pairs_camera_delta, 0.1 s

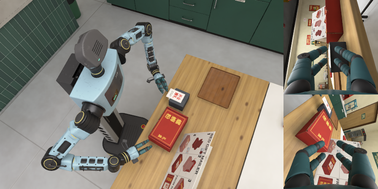R 30 293 1129, 80 -33 50, 38 -37 -85, 28, tips 18 -22 131, 19 22 131, -19 22 131, -19 -22 131. L 165 -35 1413, 38 84 -40, 7 40 91, 17, tips 18 17 131, 19 -17 131, -19 -17 131, -19 17 132. Base. Camera 2088, -11 -48 -87

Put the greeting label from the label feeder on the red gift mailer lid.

R: position x=+0 y=+0 z=+0 rotation rx=+0.1 ry=+0.0 rz=+0.0 grip=+1 thumb thumb_x=+0 thumb_y=+0 thumb_z=+0 middle middle_x=+0 middle_y=+0 middle_z=+0 ring ring_x=+0 ring_y=+0 ring_z=+0 | L: position x=+12 y=+16 z=-9 rotation rx=+0.5 ry=-0.3 rz=+0.1 thumb thumb_x=+0 thumb_y=+0 thumb_z=+0 index index_x=+0 index_y=+0 index_z=+0 middle middle_x=+0 middle_y=+1 middle_z=+0 | base forward=+0 left=+0 turn_left=+0.0
